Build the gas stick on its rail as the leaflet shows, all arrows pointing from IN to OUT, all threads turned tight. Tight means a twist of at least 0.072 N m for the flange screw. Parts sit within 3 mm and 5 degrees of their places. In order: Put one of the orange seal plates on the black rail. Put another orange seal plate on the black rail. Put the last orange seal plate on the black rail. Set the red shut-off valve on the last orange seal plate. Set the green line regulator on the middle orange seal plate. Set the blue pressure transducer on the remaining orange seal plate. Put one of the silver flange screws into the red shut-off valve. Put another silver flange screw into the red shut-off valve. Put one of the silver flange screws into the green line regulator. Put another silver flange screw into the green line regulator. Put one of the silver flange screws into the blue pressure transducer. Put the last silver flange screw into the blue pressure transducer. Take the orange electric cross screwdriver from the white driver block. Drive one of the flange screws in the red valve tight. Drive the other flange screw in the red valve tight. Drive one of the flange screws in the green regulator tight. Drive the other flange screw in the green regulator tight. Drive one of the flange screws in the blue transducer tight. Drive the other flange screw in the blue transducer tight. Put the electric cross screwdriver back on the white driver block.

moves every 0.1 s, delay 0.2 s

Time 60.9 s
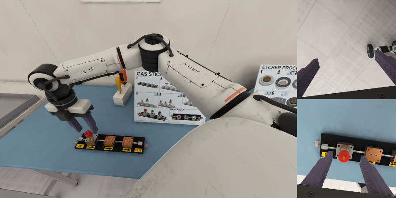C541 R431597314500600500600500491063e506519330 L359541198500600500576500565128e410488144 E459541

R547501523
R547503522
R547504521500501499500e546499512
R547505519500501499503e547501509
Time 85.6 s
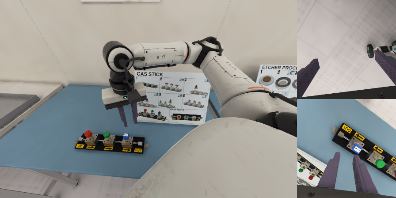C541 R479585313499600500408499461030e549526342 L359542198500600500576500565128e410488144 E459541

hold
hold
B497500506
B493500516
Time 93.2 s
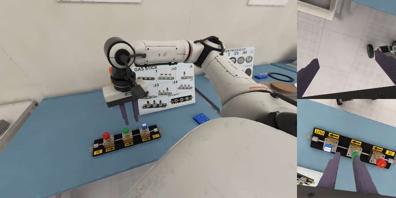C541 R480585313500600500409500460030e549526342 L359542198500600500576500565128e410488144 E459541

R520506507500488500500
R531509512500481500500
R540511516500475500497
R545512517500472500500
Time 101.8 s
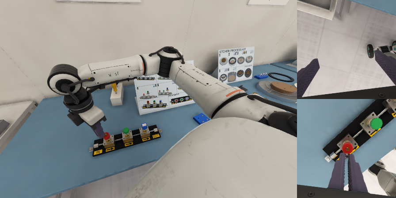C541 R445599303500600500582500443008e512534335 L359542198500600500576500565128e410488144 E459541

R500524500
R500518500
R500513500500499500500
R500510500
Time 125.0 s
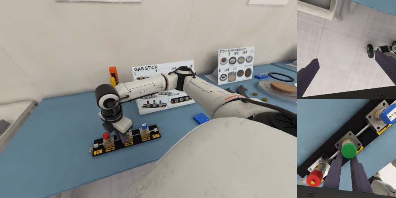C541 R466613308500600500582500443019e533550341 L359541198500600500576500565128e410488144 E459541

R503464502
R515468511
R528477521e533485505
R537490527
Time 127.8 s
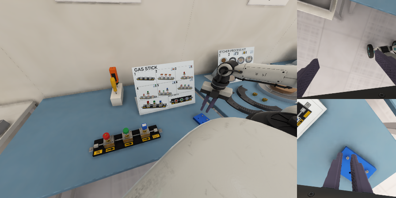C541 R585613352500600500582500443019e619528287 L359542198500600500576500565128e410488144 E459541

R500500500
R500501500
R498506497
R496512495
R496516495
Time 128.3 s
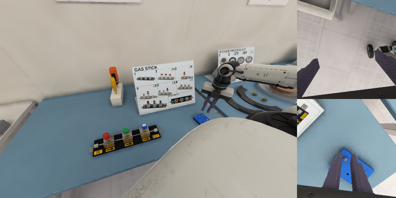C541 R585614352500600500582500443019e619527287 L359542198500600500576500565128e410488144 E459541

R497516497
R499514499
R500510500
R500505500
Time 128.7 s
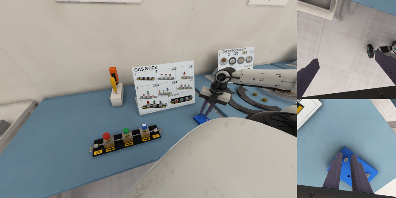C541 R584621350500600500582500443019e618527289 L359542198500600500576500565128e410488144 E459541

hold
R500500500
R500500500500500500488
hold
hold
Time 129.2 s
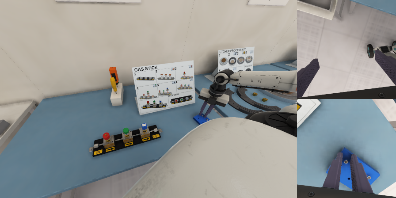C541 R584622350500600500582500443017e618528289 L359542198500600500576500565128e410488144 E459541

hold
hold
R500500500500499500497
hold
hold
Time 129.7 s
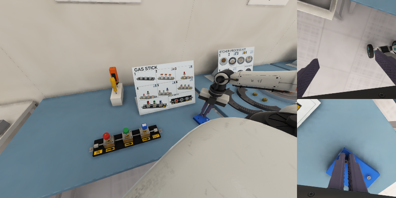C541 R584622350500600500582500443008e618528289 L359542198500600500576500565128e410488144 E459541

R500490500
R498479500e502501494
R486472501e500503500
R473470502
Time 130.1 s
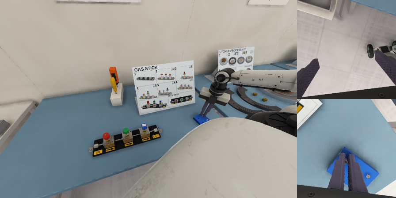C541 R583617351500600500583500444008e619527288 L359542198500600500576500565128e410488144 E459541

R460477502
R452486502
R449492502
R449494501
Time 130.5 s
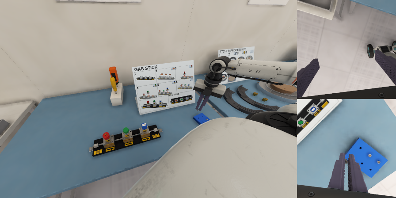C541 R564606352500600500583500444008e616529296 L359541198500600500576500565128e410488145 E459541

R449495498
R449495495
R449494492
R449494489
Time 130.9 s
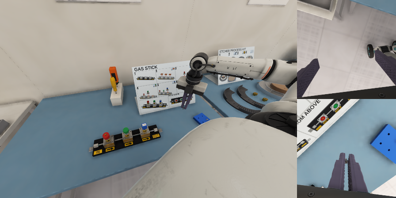C541 R544604351500600500583500444008e607533311 L359541198500600500576500565128e410488144 E459541

R450494487
R451494486
R452495483e464507528
R452494481e461504526
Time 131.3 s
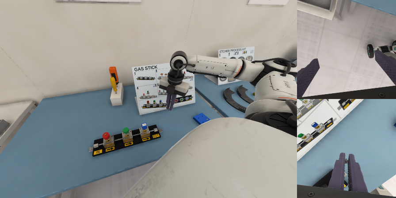C541 R519601345500600500583500444008e594539326 L359541198500600500576500565128e410488144 E459541

R453494480
R453495479
R454495478
R455494477
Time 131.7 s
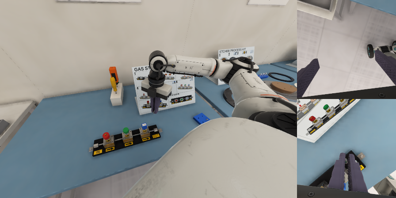C541 R501599337501600500583500444008e575542337 L359541198500600500576500565128e410488144 E459541

R458494477
R463495478
R473497483
R482498489
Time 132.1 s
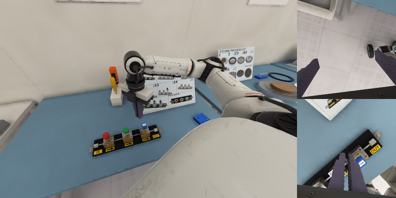C541 R481596327501600500583500444008e554543342 L359541198500600500576500565128e410488145 E459541

R491499495
hold
hold
hold
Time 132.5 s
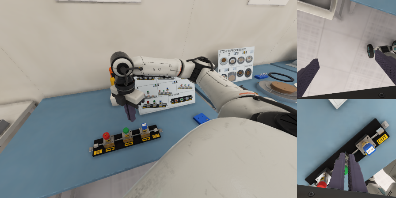C541 R477596325500600500583500444008e548543342 L359541198500600500576500565128e410488144 E459541

R497505495
R494511490
R494519491500501500500
R496525494
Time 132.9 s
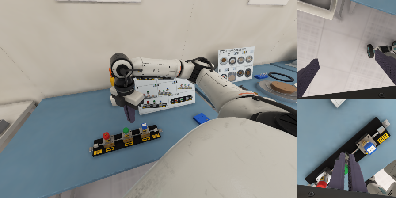C541 R476598323500600500583500444008e547544342 L359541198500600500576500565128e410488144 E459541

R498525497
R500523499e503507499
R500517500
R500511500
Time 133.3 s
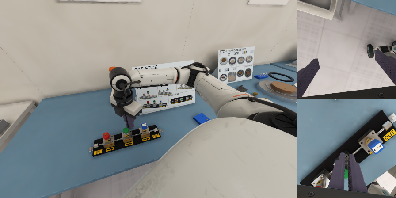C541 R475609321500600500582500443008e546549342 L359541198500600500576500565128e410488144 E459541

R500508500
R500507500
R500505500
hold
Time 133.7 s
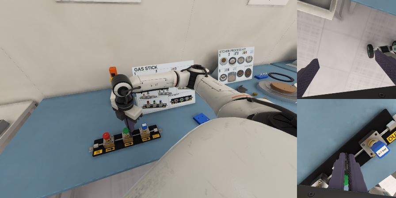C541 R475613321500600500582500443008e547550342 L359542198500600500576500565128e410488144 E459541

hold
hold
R500501500
R500502500500500500511
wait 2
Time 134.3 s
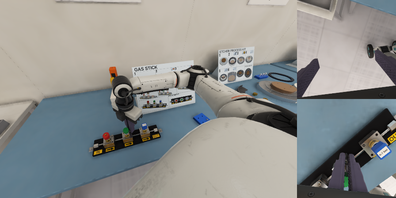C541 R475614321500600500582500443008e547551341 L359542198500600500576500565128e410488144 E459541

hold
R500498500
R500489500
R500479500
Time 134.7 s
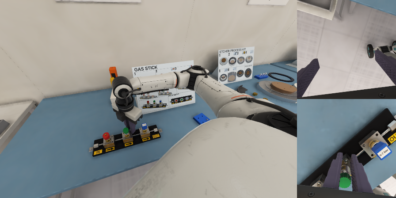C541 R475614321500600500582500443019e547551341 L359542198500600500576500565128e410488144 E459541

R500470500
R503464501
R518469504
R535479508
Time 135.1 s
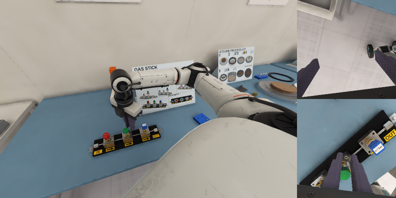C541 R475604321500600500582500443019e546546342 L359542198500600500576500565128e410488144 E459541

R547491510
R551501511
R551506511
R551507511
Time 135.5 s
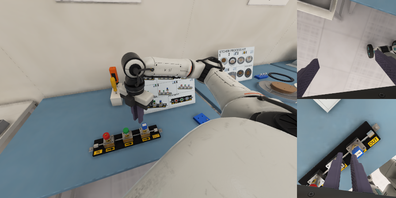C541 R491596324499600500582501443019e567543339 L359542198500600500576500565128e410488144 E459541

R551508511
R551509512
R551509512
R551508511
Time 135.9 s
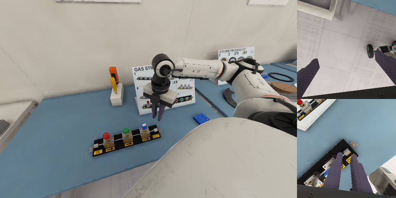C541 R514599329499600500582501443019e592539327 L359542198500600500576500565128e410488144 E459541

R551508511
R550509511e535487457
R550509511
R550508512500500500500
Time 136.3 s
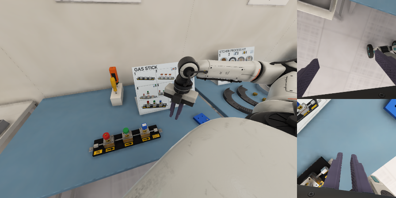C541 R539604334500600500582500443019e610533308 L359542198500600500576500565128e410488144 E459541

R551508512
R551509511
R551509511
R550508512e508496474
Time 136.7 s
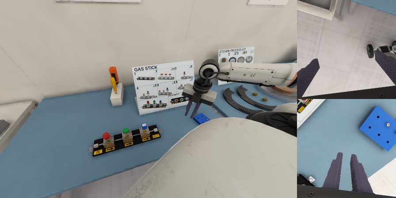C541 R562608339499600500582501443019e618527290 L359542198500600500576500565128e410488144 E459541

R547507511
R543507509
R533506507
R521503505
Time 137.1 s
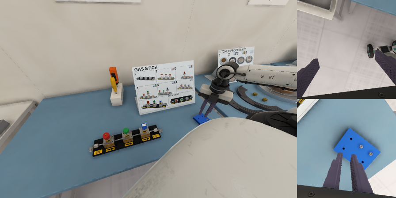C541 R581611343499600500582501443019e620525281 L359542198500600500576500565128e410488144 E459541

R510501503
hold
hold
hold
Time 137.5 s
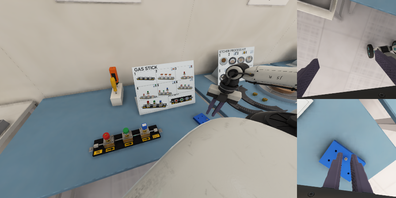C541 R589612345499600500582500443019e620525280 L359542198500600500576500565128e410488144 E459541

hold
hold
R499500500
hold
hold
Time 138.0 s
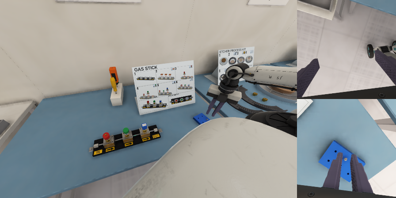C541 R589612345500600500582500443019e620525280 L359542198500600500576500565128e410488144 E459541

hold
R496505494
R492510488
R492515488e501502497
R495518492e500503501
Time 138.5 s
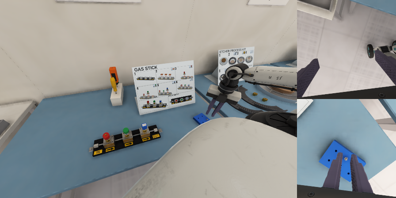C541 R587614343500600500582500443019e620524279 L359542198500600500576500565128e410488144 E459541

R497516496e500503503
R499511499
R500506500
hold
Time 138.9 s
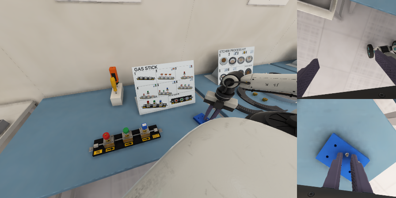C541 R585621340500600500582500443019e620526280 L359542198500600500576500565128e410488144 E459541

hold
R500500501500500500488
hold
hold
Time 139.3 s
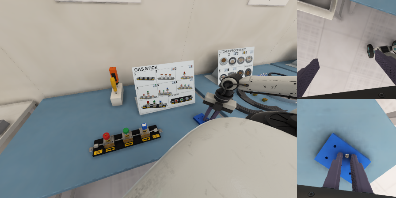C541 R585622340500600500582500443019e620526280 L359542198500600500576500565128e410488144 E459541

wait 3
R500500500500500500497
hold
hold
R500489500
R497477499
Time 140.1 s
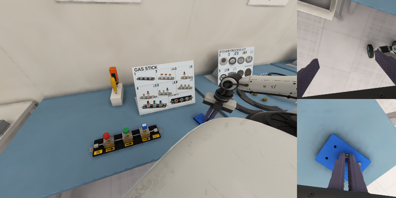C541 R585622340500600500582500443008e620526280 L359542198500600500576500565128e410488144 E459541

R484472496
R470472494
R458477493e497504515
R452484491e494508525
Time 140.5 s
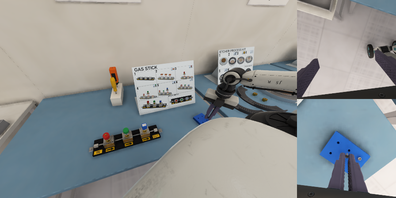C541 R580612339500600500582500443008e620524279 L359542198500600500576500565128e410488144 E459541

R449489491e492508531
R448492491e488508537
R448493490e484511541
R448493490e480514544
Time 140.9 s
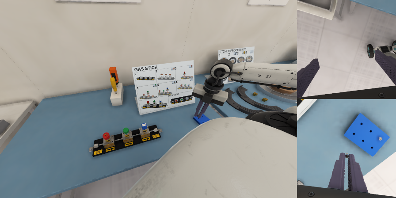C541 R556604335500600500582500443008e617527293 L359541198500600500576500565128e410488145 E459541

R449494490
R449493491
R448493490
R448493490
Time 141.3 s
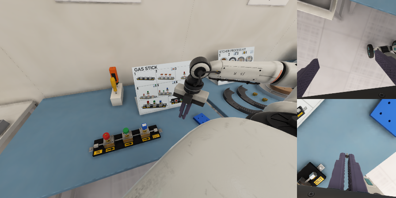C541 R533601331500600500582500443008e606534313 L359542198500600500576500565128e410488144 E459541

R448493491
R449493491
R452494491
R456495492
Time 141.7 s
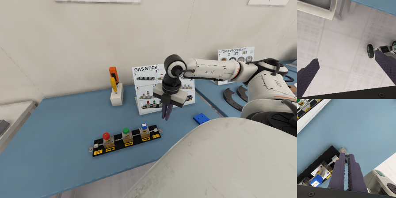C541 R513599328500600500582500443008e584541332 L359542198500600500576500565128e410488144 E459541

R467496493e464501514
R479497496
R489498498
hold
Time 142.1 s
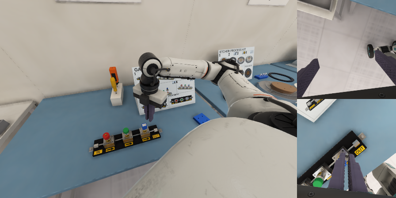C541 R496596325500600500582500443008e568543339 L359542198500600500576500565128e410488144 E459541

hold
hold
hold
R496500493
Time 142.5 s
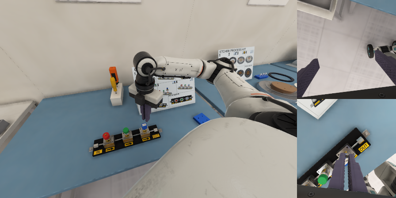C541 R494596325500600500582500443008e567543339 L359541198500600500576500565128e410488144 E459541

R491501485
R486503479
R484507476
R489516484
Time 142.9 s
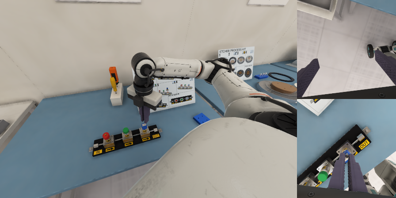C541 R491596320500600500582500443008e561544341 L359541198500600500576500565128e410488144 E459541

R496525494
R500527499
R500525500
R500518500
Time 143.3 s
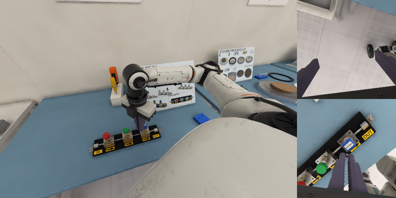C541 R488606315500600500582500443008e557548341 L359541198500600500576500565128e410488144 E459541

R500512500
R500509500
R500508500
R500505500
